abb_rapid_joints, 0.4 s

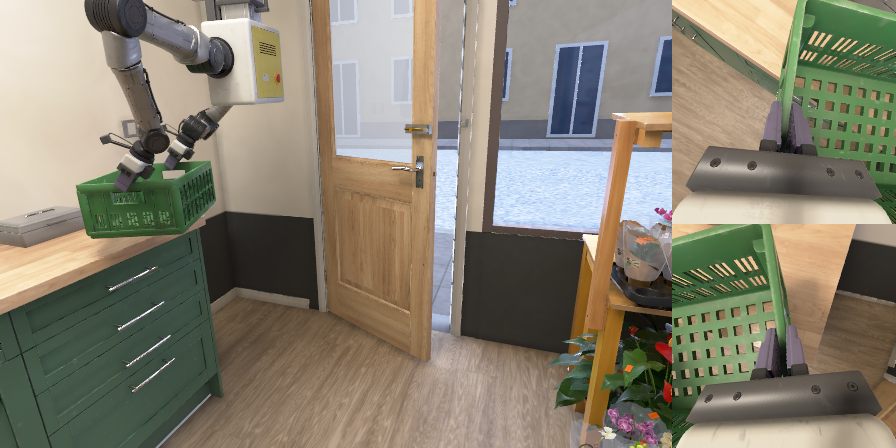R joints 50 -1 -104 114 9 -103 -83, 297 132 1133, 62 16 -77, 25 -97 0, 10. L joints 4 105 -83 133 -40 -47 -42, 198 509 1136, 62 16 -77, 25 -97 -1, 10. Torso joints 640. Base. Camera -692 1530 1364, 23 -93 -30, -97 -23 -4
T_ROB_R: MoveAbsJ [50.0,-1.5,-103.9,113.7,8.8,-103.2,-83.3], vmax, fine, tool0;
T_ROB_R: g_MoveTo 10.0;
T_ROB_L: MoveAbsJ [3.6,105.4,-82.9,132.8,-39.7,-46.7,-42.2], vmax, fine, tool0;
T_ROB_L: g_MoveTo 9.9;
Set_torso [640.0];
Set_base [0.0,0.0,0.0];

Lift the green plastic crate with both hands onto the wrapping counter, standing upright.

T_ROB_R: MoveAbsJ [50.0,-2.1,-103.7,113.3,9.1,-103.9,-83.4], vmax, fine, tool0;
T_ROB_R: g_MoveTo 0.0;
T_ROB_L: MoveAbsJ [3.6,105.4,-83.0,132.9,-39.8,-46.9,-42.0], vmax, fine, tool0;
T_ROB_L: g_MoveTo 0.0;
Set_base [15.2,-2.0,-8.1];
